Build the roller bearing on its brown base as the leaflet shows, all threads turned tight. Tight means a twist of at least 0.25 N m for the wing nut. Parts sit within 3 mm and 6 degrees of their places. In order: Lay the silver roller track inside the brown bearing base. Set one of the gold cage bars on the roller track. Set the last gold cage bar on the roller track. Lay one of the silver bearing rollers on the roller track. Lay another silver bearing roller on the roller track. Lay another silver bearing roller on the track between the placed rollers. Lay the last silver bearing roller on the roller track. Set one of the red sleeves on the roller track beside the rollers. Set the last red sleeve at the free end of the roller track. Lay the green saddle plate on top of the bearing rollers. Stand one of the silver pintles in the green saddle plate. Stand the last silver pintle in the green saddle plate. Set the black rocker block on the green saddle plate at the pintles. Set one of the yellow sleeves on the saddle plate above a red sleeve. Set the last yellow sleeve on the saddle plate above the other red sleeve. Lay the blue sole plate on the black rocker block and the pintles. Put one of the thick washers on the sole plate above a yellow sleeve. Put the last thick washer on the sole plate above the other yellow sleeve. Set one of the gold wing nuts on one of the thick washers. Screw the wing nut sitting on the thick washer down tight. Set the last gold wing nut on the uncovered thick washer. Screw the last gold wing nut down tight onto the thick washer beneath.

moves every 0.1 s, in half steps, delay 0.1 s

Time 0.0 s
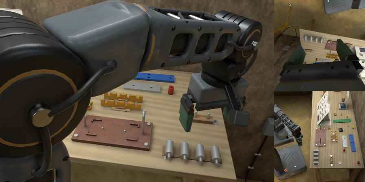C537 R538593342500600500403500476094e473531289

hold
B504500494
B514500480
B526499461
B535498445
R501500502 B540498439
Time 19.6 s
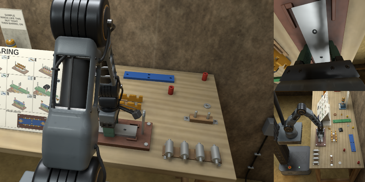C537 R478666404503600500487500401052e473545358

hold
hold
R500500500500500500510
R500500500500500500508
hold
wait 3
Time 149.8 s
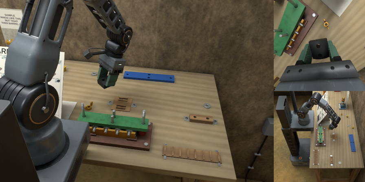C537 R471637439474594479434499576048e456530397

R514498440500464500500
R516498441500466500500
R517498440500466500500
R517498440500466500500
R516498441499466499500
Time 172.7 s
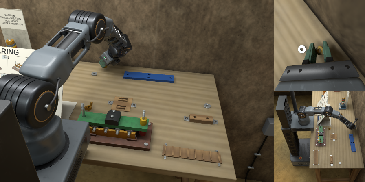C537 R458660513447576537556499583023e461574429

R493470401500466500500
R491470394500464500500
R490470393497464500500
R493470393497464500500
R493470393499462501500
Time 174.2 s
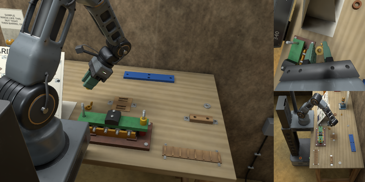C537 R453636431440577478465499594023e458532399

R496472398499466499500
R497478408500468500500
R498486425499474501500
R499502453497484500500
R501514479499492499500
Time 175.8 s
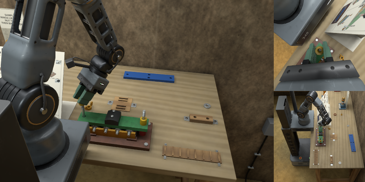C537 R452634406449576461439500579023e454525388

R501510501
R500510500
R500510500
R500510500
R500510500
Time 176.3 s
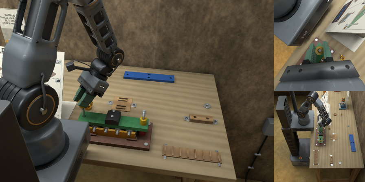C537 R452637406449576461439500579023e455526390

R500510500
R500510500
R500510500
R500510500
R500510500
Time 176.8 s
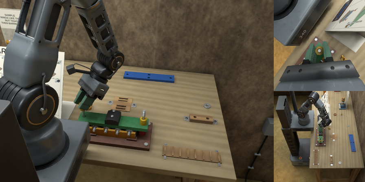C537 R452640406449576461439500579023e456527392

hold
hold
hold
R500512500
R500524500
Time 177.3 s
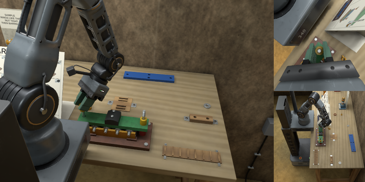C537 R452641406449576461439500579023e457528393

R499528501
R500526500
R500522500
R501516501501502499510
R501508501501502499508
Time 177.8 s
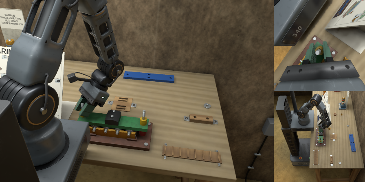C537 R452648406449576461439500579023e460532398

R500502500500500500500
hold
hold
hold
hold
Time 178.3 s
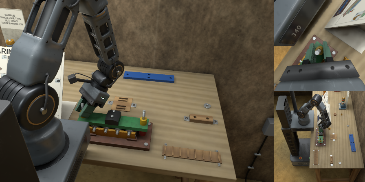C537 R452649406449577461439500580023e461533398

hold
hold
hold
R500478500
R501452501
R504432504501496499500
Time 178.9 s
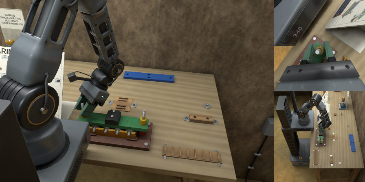C537 R452644407449577461439500580031e458530395

R510430512501488499540
R521454527501478499540
R531486540501468499540
R537506545503464497540
R539512546504464496540
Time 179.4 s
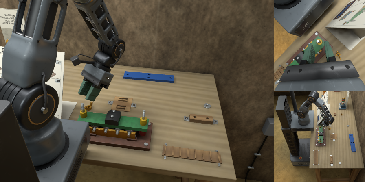C537 R459635415460579453423500564040e454528394

R536514547504464496534
R537514548506462497500
R537514548504462498500
R537514545504464498500
R539514546506464497500
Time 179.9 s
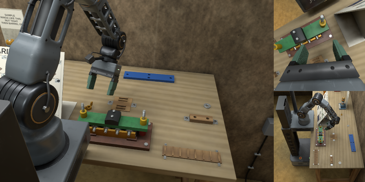C537 R468638426478581446407500537074e456533402

R537512548506464497500
R537512548507464498500
R537514548506464500500
R537514548506464500500
R537514548506464500500
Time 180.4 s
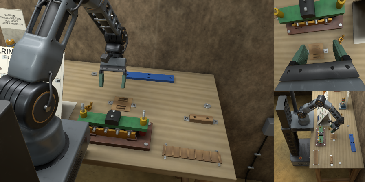C537 R478642439498584446400500504074e457540410

R537512548507464498500
R536512549506462500500
R536512549506462500500
R536514549506464500500
R536514549506464503500
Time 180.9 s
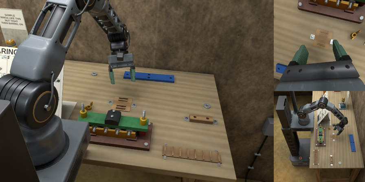C537 R489645454517587454406500466074e458548417

R536514549506464503500
R536512549506464503500
R536512549506464503500
R536512549506464503500
R535514551504464501500
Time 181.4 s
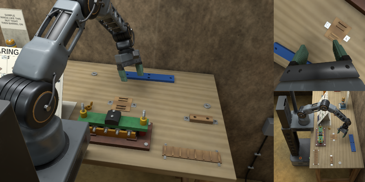C537 R499649468528590466423500437074e460555421

R535512551503464503500
R535512551504464504500
R535512551504464504500
R533514550504464504500
R535514551504462504500
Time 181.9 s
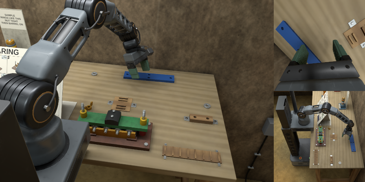C537 R508652482534592479448500414074e463564425

R535512551504462504500
R533512550503464506500
R532512548502466504500
R529512543502468504500
R524510536502474504500
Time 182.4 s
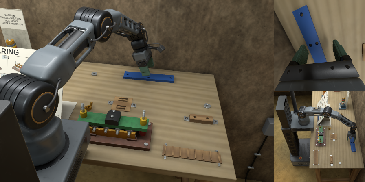C537 R516655494535593491477500403074e467574427

R518506528501480501500
R511504518501488501500
R505502510501494501500
hold
hold
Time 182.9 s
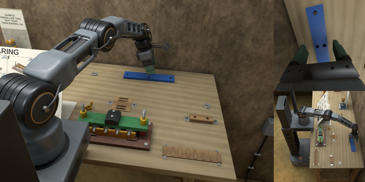C537 R520657499534594497490500401074e469583428

hold
R499516499
R499532499
R499542499
R499540499
R499532499
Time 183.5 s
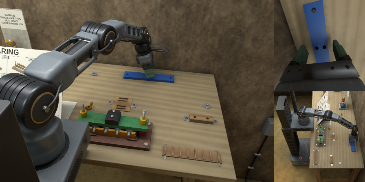C537 R519663499534594497490500401074e469587429

R499522501
R501512501
R500504500
hold
R500500500499500499468
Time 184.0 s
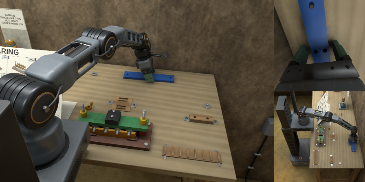C537 R519668499534594497490500401074e469591429

hold
R500500500500500500500
hold
hold
hold
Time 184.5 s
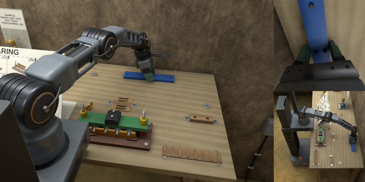C537 R519668499534594497490500401052e469591429

hold
hold
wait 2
R499482499500502500500
R497464494500508500500
R494456486501518499500
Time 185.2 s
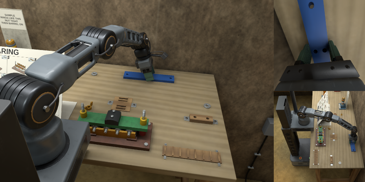C537 R519667499534594495488499401052e469590429

R488464475501528499500
R483470471500534500500
R483472471500536500500
R483474471500536500500
R483480468500536500500
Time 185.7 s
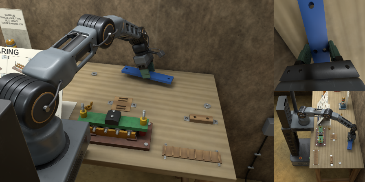C537 R516660492532594486460500408052e468580428

R485480470501534501500
R483480468501534501500
R485478470500536500500
R483478471500536500500
R483480471500534500500
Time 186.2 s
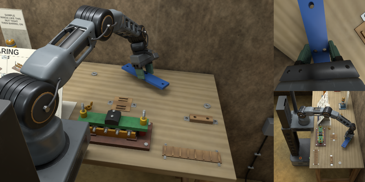C537 R512657483525594476431500427052e467573426

R483480471500534500500
R483480468500536500500
R483480471500536500500
R483480471500534500500
R483482471500534500500
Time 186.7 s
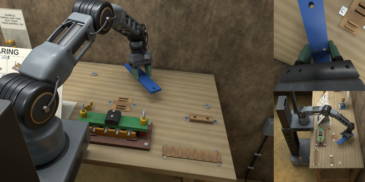C537 R507653475516594470411500455052e467566424

R485480470500536500500
R483480471500536500500
R483480471500534500500
R483480471500534500500
R483480471500534500500
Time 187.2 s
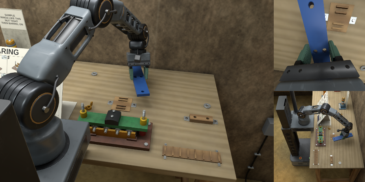C537 R503650467505594466401500487052e467559420

R483480471500534500500
R483482471500536500500
R483480474500536500500
R483480474500534500500
R485480472500534500500
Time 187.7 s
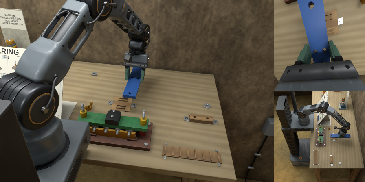C537 R498646459492594467403500524052e468551415

R485480472500536500500
R485480472500536500500
R483480471500534500500
R485480472500534500500
R483480474500536500500
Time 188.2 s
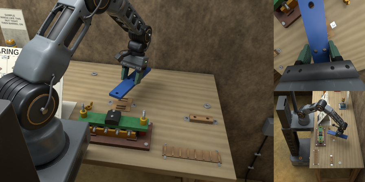C537 R494643452482594471415500553052e467545410

R483482474500534500500
R485482472500534500500
R485480472500534500500
R486480474500536500500
R486480474500536500500
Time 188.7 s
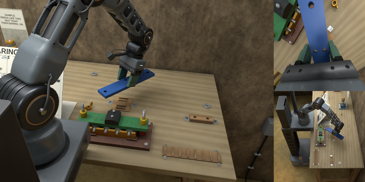C537 R490640444474594479438500578052e466539403

R486480474500534500500
R486480474500534500500
R485480472501534501500
R486480474501534501500
R486480474500534500500
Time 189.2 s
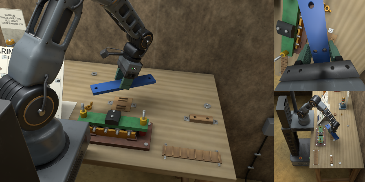C537 R486637437468594489467500595052e464532395

R486480474500536500500
R486482474500534500500
R487482472499532501500
R489482476499530501500
R491484481500526500500
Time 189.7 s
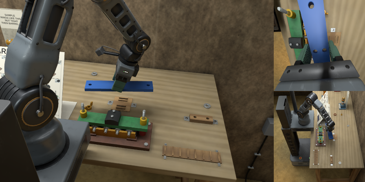C537 R482633430466594500500500600052e460526387

R494486486500518500500
R497488492500510500500
R498492496
R500494497500502500500
hold
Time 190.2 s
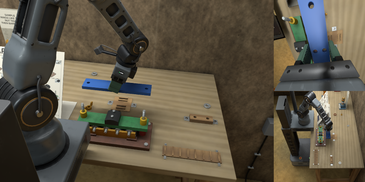C537 R480632427466594504513500599052e458524383

hold
R499492480
R494492459
R492492435
R490494423
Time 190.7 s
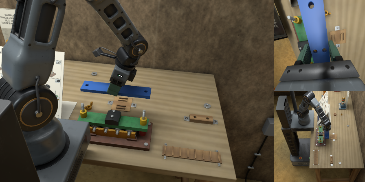C537 R480632421466594505513500599052e457523380

R491496424
R492498435
R494504459
R498508479
R500504492
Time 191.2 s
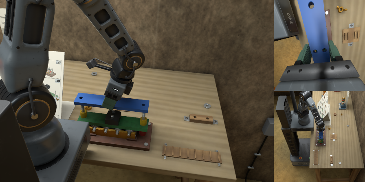C537 R478634405466594505513500599052e453520372

hold
R500494500501500499500
hold
hold
R503492500
R504494498
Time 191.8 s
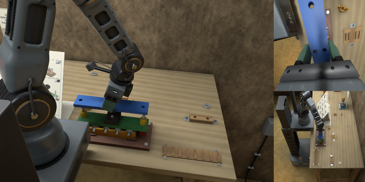C537 R477635405466594505513499599052e454520372

R507496498
hold
hold
R500498500
R500502500
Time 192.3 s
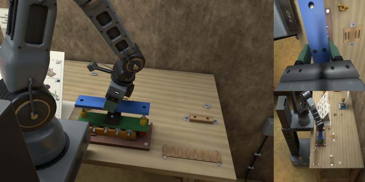C537 R478635405466594505513499599052e454520372

R501504499
R501504499
R500506500
R500506500
R500504500
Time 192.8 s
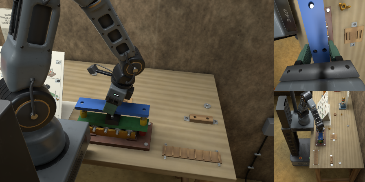C537 R478638405466594505513499599052e456521374

R501504499
R501504499
R501504499
R500504500
R500504500
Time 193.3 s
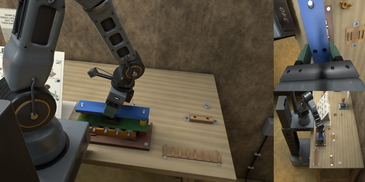C537 R478641405466594505513499599052e459522376

R501504501
R501504499
R501504499
R500504500
R501500501
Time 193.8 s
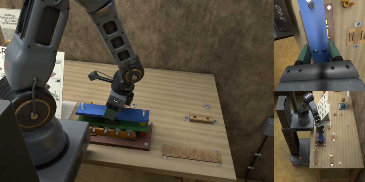C537 R478644405466594505513499599052e462524378

hold
hold
R500500500500500500510
R500500500499500499508
hold
hold
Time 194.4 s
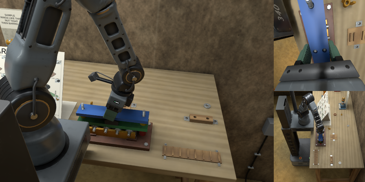C537 R478645405466594504513500599052e462524378

hold
R499500499
hold
hold
hold
R500480500
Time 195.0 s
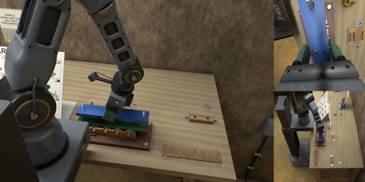C537 R478645405467594504513500599060e462524378

R499460504
R491456524500500497500
R484468553500500494492
R478492577500500494500
R473514589498500493500
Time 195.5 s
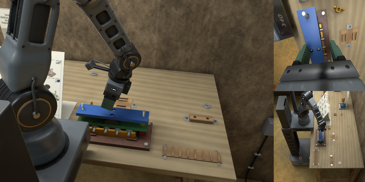C537 R476637413469595504513500599060e455521376

R473524595500500492500
R472524596501500490500
R471524593501500490500
R472526596498500490500
R472526596498502490500
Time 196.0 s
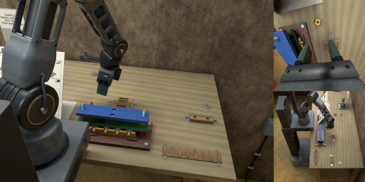C537 R468643438478597503513500599052e454526390

R472524596501502490500
R473524595501500490500
R473524595500500492500
R472526596500500492500
R473526595500500492500
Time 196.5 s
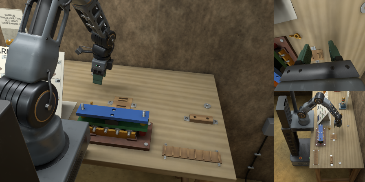C537 R459650466487599501513500599052e450538410

R473524595498500490500
R473524595500500489500
R473524595501500490500
R474524590500500492500
R478522580500500492500
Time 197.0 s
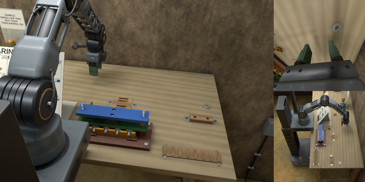C537 R452655489495600500513500599052e446551422

R482518567501500493500
R486512547501500496500
R491508530500500497500
R496504516
hold
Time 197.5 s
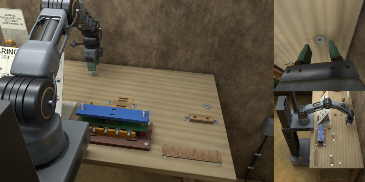C537 R448659503500600500514500599052e442565431

hold
hold
R500514500
R500530500
R500542500
R500542500
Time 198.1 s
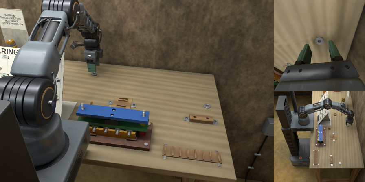C537 R448662503500600500513500599052e442567432

R500532500
R500522500
R500512500
hold
R500500500500500500468
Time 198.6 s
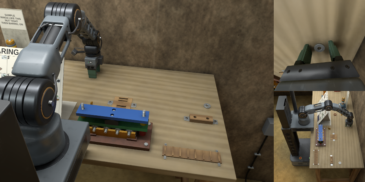C537 R448670503500600500513500599052e442573433

hold
hold
hold
hold
hold
hold
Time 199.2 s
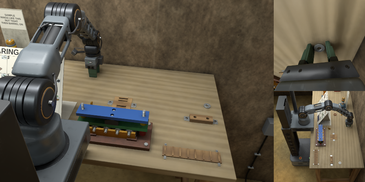C537 R448670503500600500513500599032e442572433

hold
hold
hold
R503480497
R508462488
R524458459
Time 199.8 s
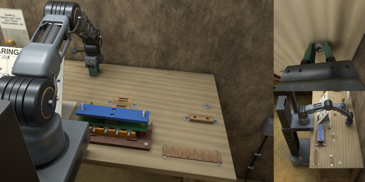C537 R449667503500600500513500599029e442571433

R539468430
R550470416
R550472413
R550472413
R551474411
